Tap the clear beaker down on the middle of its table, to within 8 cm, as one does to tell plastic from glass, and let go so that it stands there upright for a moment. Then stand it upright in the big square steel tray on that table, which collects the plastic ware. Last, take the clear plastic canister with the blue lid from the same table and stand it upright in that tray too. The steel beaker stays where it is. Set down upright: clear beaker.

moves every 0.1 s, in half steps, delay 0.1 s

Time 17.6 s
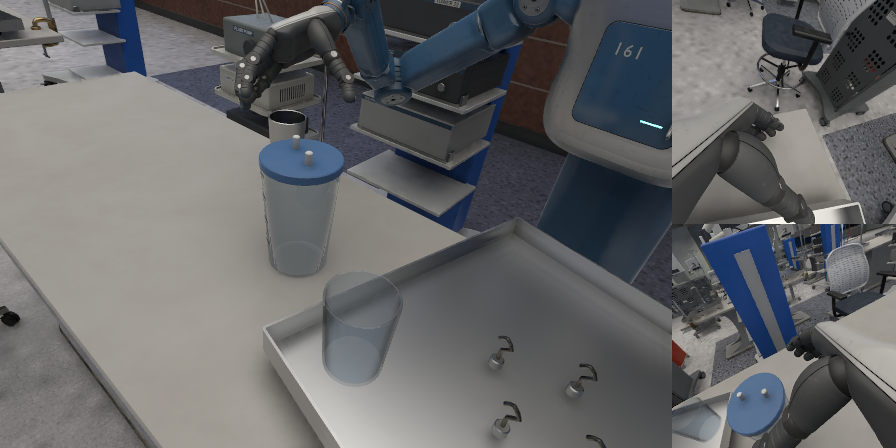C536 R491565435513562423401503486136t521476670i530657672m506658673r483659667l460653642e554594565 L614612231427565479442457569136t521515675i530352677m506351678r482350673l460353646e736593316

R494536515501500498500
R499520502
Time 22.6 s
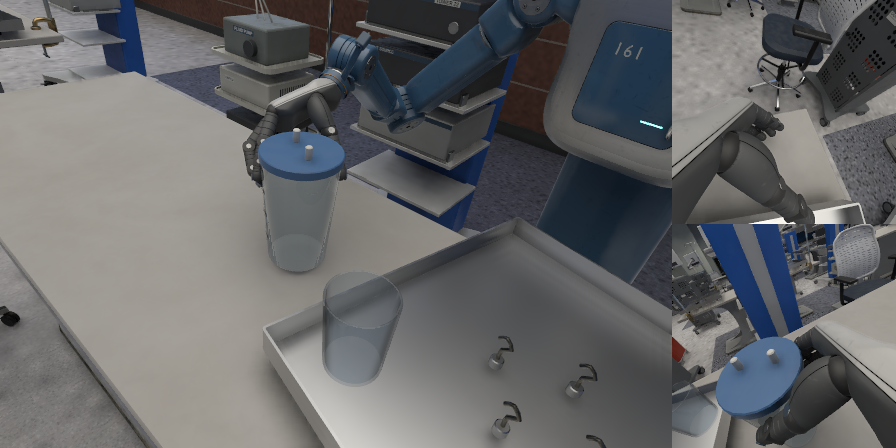C536 R495589415514563423401503485122t520493677i529640679m505633677r482634672l461634653e561609552 L614612231427565479442457569136t521515675i530352677m506351678r482350673l460353646e736593316

R561420472500482500500
R575428467500476500500
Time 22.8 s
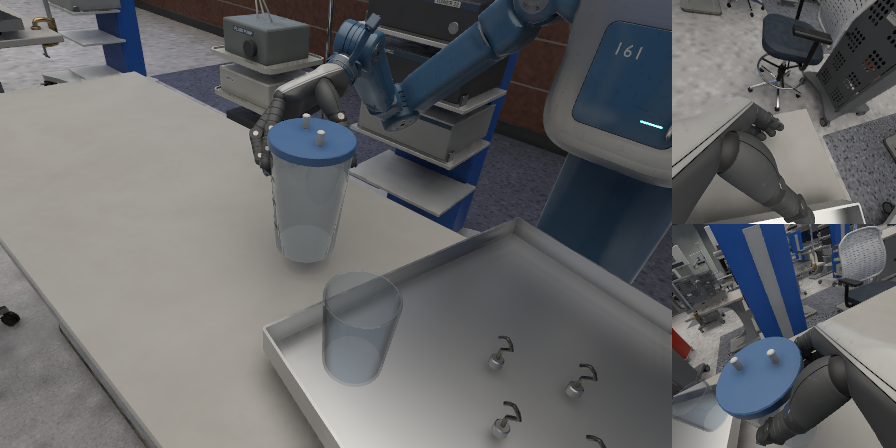C536 R501581412518563424402503480122t520493677i529640679m505633677r482634672l461634653e555606550 L614612231427565479442457569136t521515675i530352677m506351678r482350673l460353646e736593316

R583440463500470500500
R588448459500466500500
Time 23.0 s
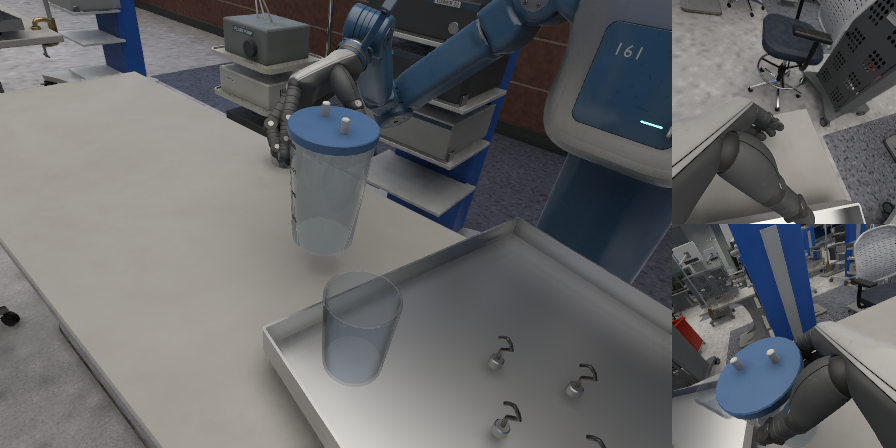C536 R508576409523563426404503473122t520493677i529640679m505633677r482634672l461634653e553605549 L614612231427565479442457569136t521515675i530352677m506351678r482350673l460353646e736593316

R591456459498464499500
R595462457498462499500
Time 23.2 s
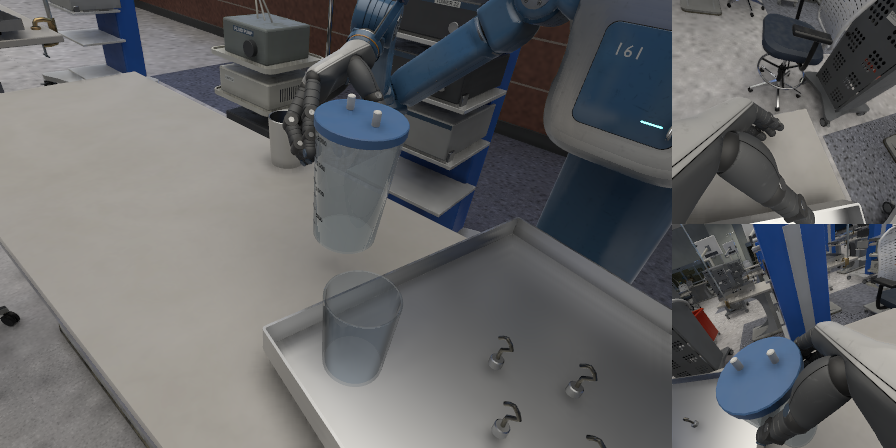C536 R517571404531563429408503462122t520493677i529640679m505633677r482634672l461634653e548602547 L614612231427565479442457569136t521515675i530352677m506351678r482350673l460353646e736593316

R596470455498464499500
R597476453498466499500
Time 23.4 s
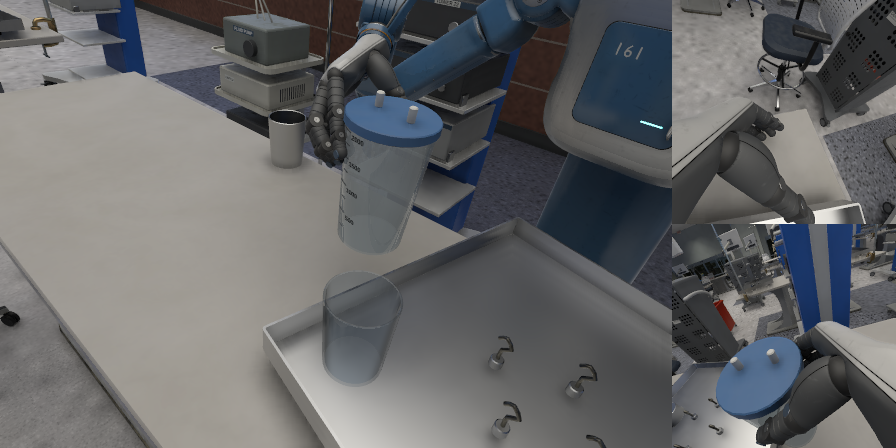C536 R527568400540563434413503450122t520493677i529640679m505633677r482634672l461634653e543600544 L614612231427565479442457569136t521515675i530352677m506351678r482350673l460353646e736593316

R600486453498468499500
R601492454498468499500
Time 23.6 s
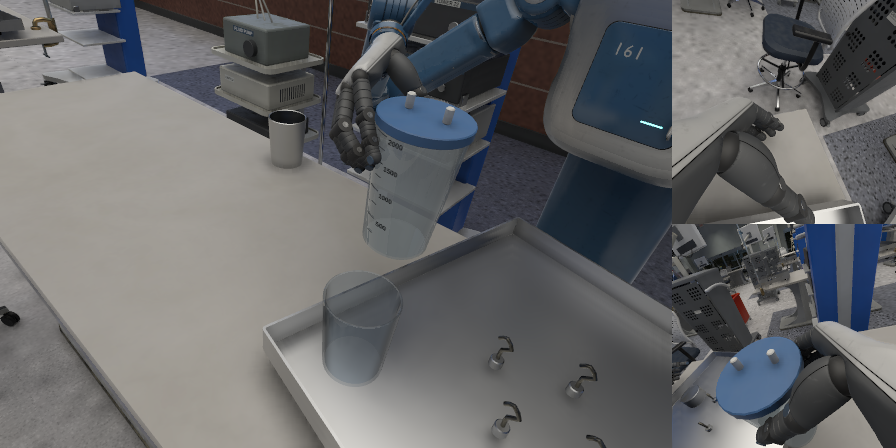C536 R540566394549563440421504439122t520493677i529640679m505633677r482634672l461634653e538600535 L614612231427565479442457569136t521515675i530352677m506351678r482350673l460353646e736593316

R601504454498468499500
R597516456498470499500t501515503m501489500
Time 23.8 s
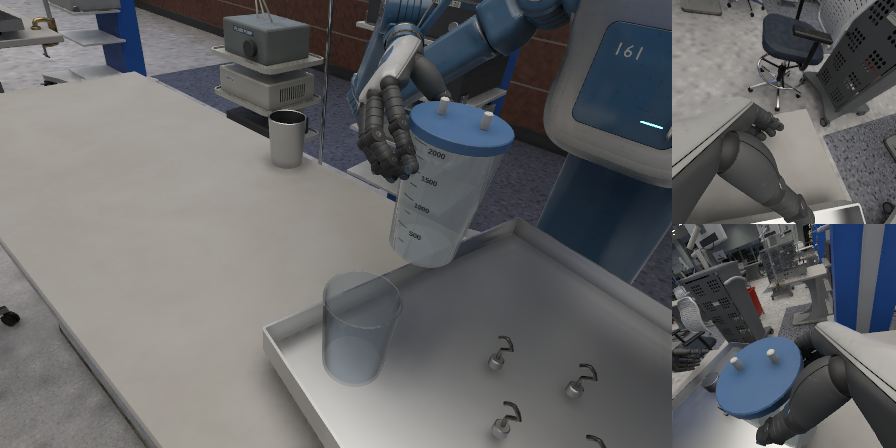C536 R548566390554563445426504432122t520493677i529640679m505633677r482634672l461634653e537600532 L614612231427565479442457569136t521515675i530352677m506351678r482350673l460353646e736593316

R591536459498476499500
R581556462498480499500t501516502i500495501r500499500l500501500
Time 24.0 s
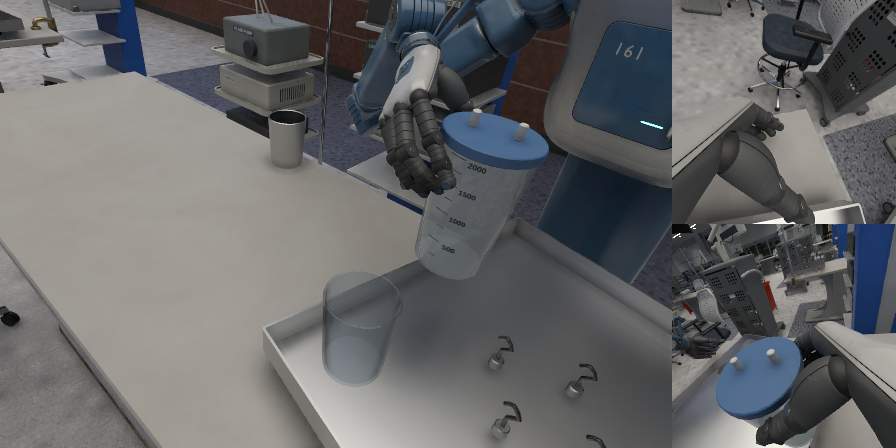C536 R558568386559563450434504425122t521493677i529639680m505632678r482634672l461634653e536602526 L614612231427565479442457569136t521515675i530352677m506351678r482350673l460353646e736593316

R561572472498486499500
R540580485e553544508
